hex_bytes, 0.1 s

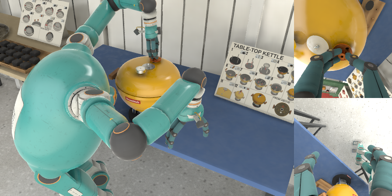R 135 734 817, -1 100 0, -93 -1 -36, 122, tips 0 -70 146, 12 69 146, -12 69 147. L 34 682 1338, 14 99 -8, 31 3 95, 8, tips 0 13 145, 12 -11 146, -12 -13 146. Base. Camera 987, 0 57 82, 100 1 0

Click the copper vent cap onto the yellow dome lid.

800800800800800800083800800800800800800800800800805801822800800800FFF800800800800800800800800800800800800
